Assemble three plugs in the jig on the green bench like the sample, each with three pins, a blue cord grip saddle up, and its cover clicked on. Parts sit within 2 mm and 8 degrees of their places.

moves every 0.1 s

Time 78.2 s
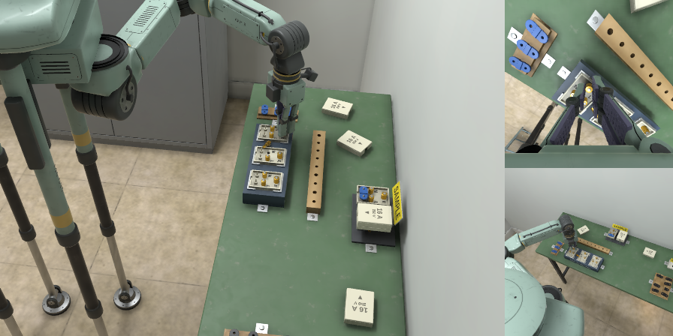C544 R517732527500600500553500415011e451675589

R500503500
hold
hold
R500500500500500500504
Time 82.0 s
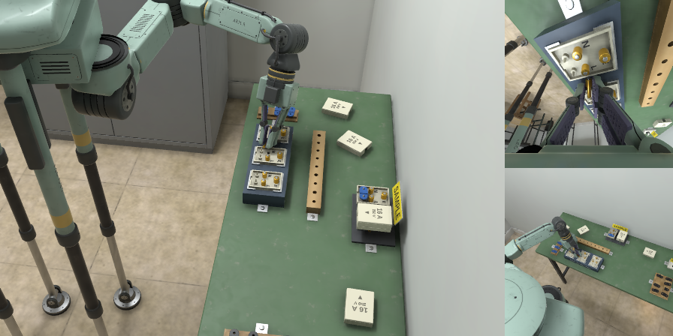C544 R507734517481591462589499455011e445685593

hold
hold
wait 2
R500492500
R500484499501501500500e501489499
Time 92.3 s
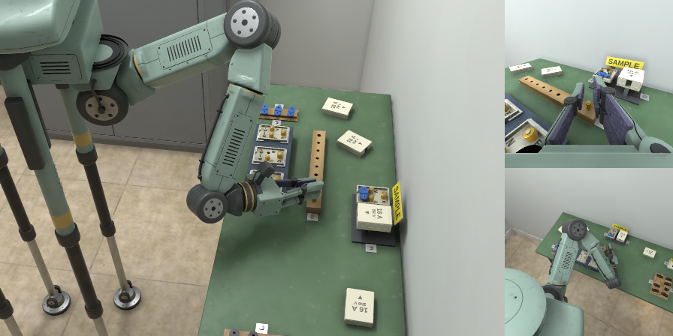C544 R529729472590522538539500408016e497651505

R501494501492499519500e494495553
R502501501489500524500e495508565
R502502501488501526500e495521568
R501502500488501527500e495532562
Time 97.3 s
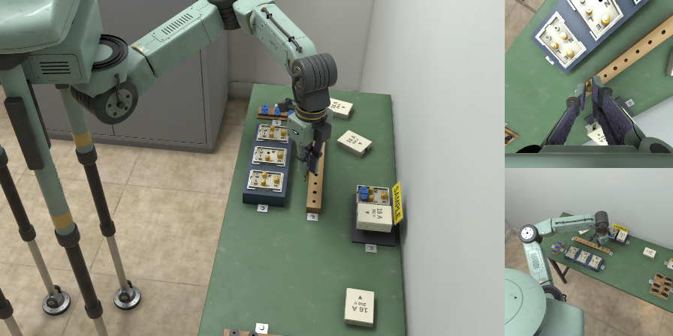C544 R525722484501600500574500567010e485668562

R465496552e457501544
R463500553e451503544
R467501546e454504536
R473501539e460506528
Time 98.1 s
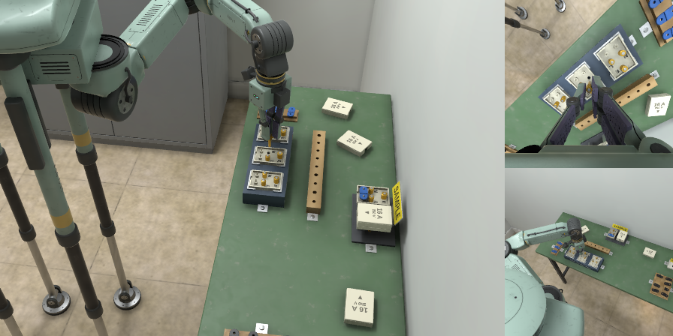C544 R507722510500600499574500567010e457671585

hold
R500501500
hold
hold
R499505500
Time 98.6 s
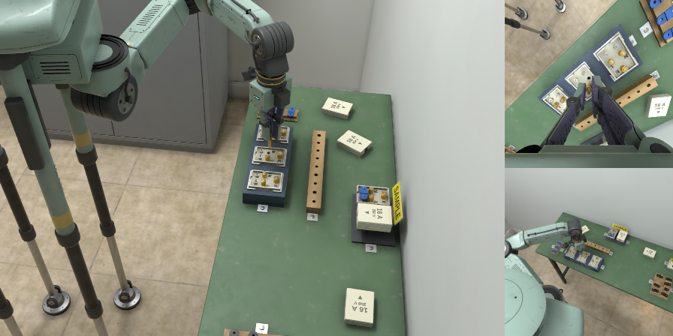C544 R507722510500600500574500567010e458671585

R498510500
R499511500
R500510500
R500511500
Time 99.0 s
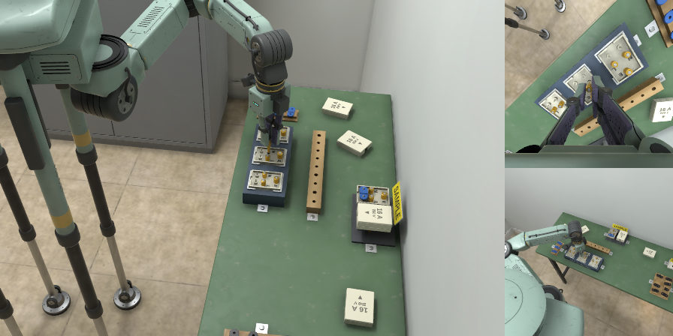C544 R507727510500600500574500567010e458673586

R500512500
R500511500
R500510500
R500508500
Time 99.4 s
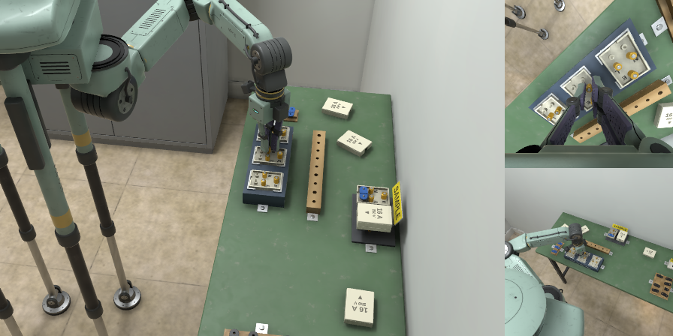C544 R507732510500600500574500567010e458676586

R500505500
hold
hold
hold
R500500500500500500504
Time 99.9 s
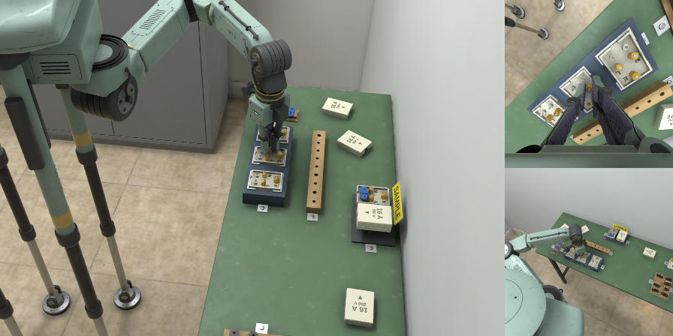C544 R507733510500600500574500567010e458677586

hold
R500498500
R500495500
R501491502500499500500e498491499
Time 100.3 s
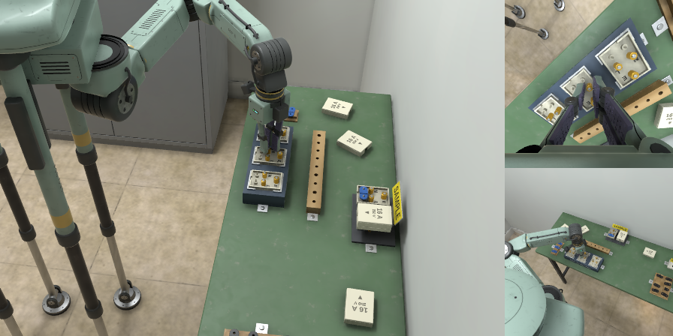C544 R507731510500600500574500567014e458676586

R502486505500498500500
R507485518500492500534
R513490537500483500500
R518495552500476500500e473499511
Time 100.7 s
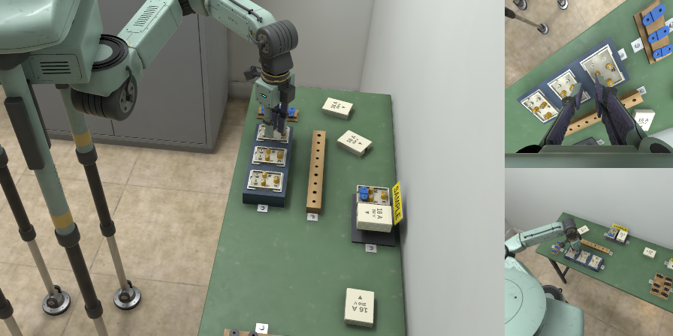C544 R511726521500600500561500579025e453674588

R520498558500473500500e473498510
R522502562501471500500e477499508
R521506559501473500500e484503506
R519513552501476500500e489507505
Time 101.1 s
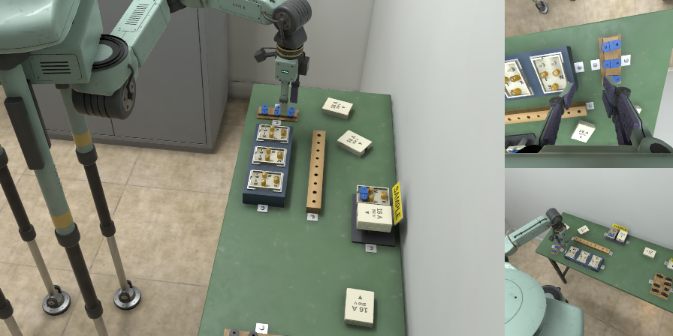C544 R520728547500600500524501597048e443674592

R514522541501481500500e493510504
R509523526501488499500e495509503
R505516512501494499500
R502508503
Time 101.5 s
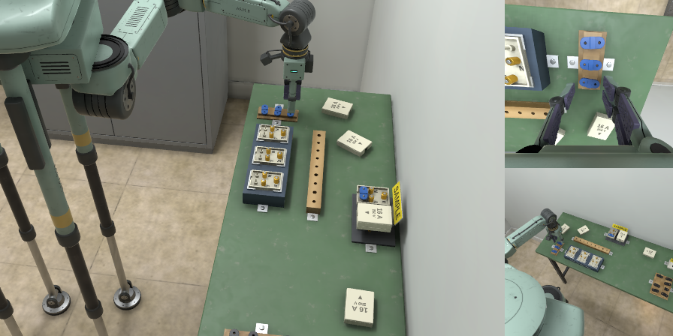C544 R524735557500600500508500600048e441678593

R500505500500500500500
hold
hold
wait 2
R500506500500502500500
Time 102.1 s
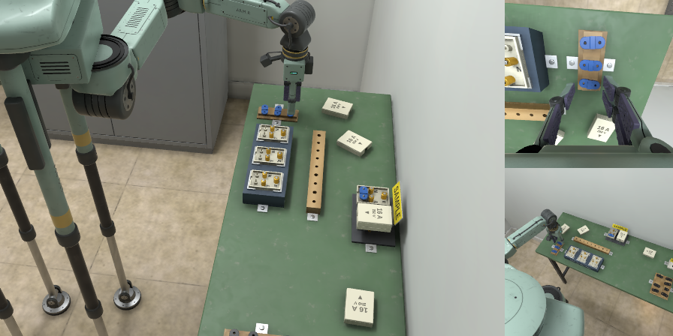C544 R524736557500600500508500600048e441678593

R500511501500504500500
R500512501
R500509500500501500500
R500505499
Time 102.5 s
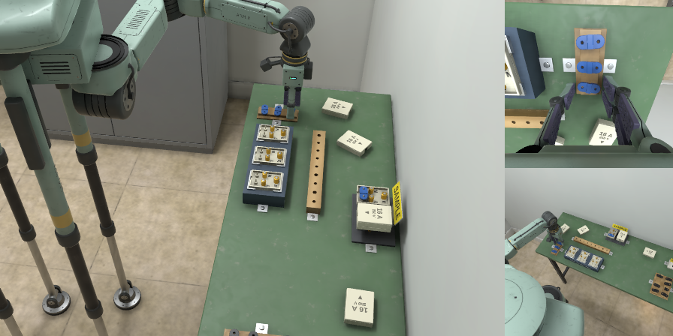C544 R524741557500600500512500599048e441681594

hold
R500500500
R500500501500500500488
hold
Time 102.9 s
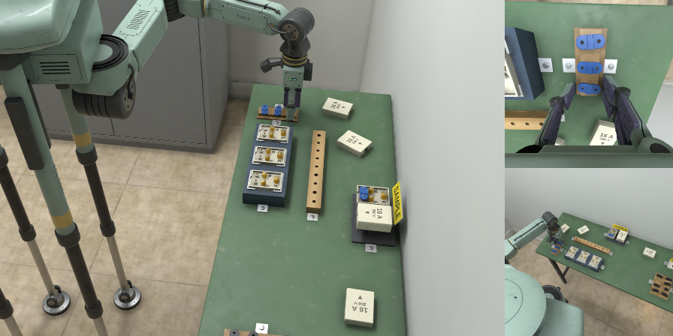C544 R524741557500600500512500599046e441681594

R500500500
hold
hold
hold
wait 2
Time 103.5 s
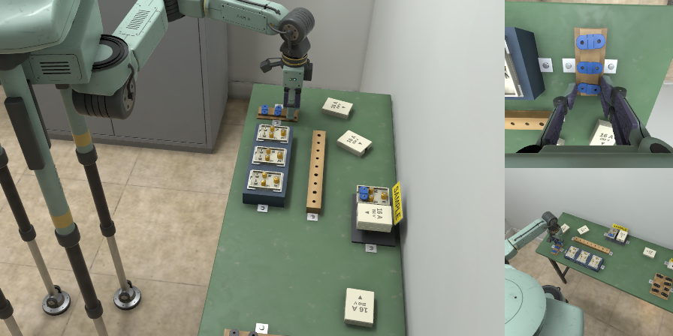C544 R524741557500600500512500599039e441681594

R499492497
R496483491
R489472474500498500500e501482497
R482467457500496500500e503476495
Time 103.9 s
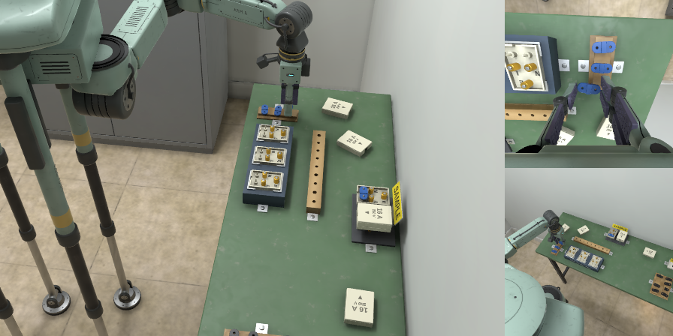C544 R520732549500600500510500599039e441677593

R478476446500496500500e507480494
R475489441499496501500e512486493
R475497440499496501500e517489492
R475499440499496501500e523490489
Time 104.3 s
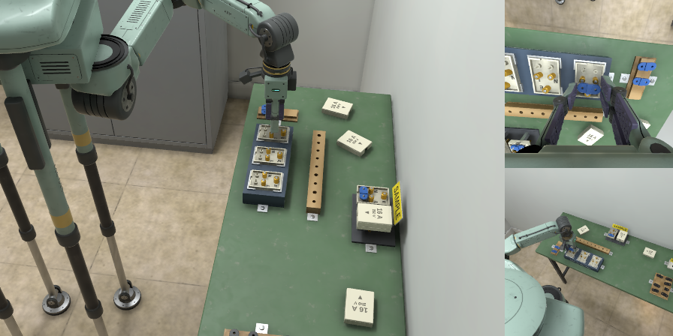C544 R510727524500600501504499600039e446670590

R478500447499496501500e524491488
R482501457499497500500e521492488
R488503471499498500500
R494504486
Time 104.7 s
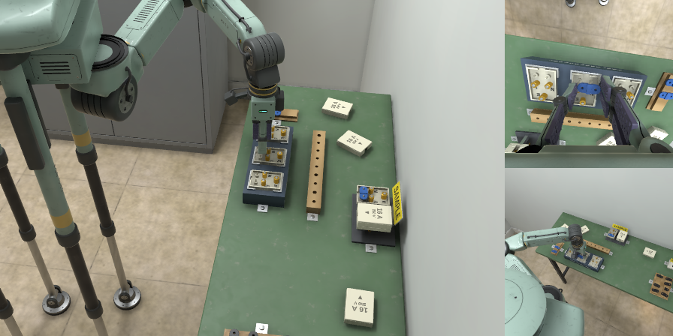C544 R503728509500600500500500600039e454666585

R498504495
R500503499
R500502500
hold
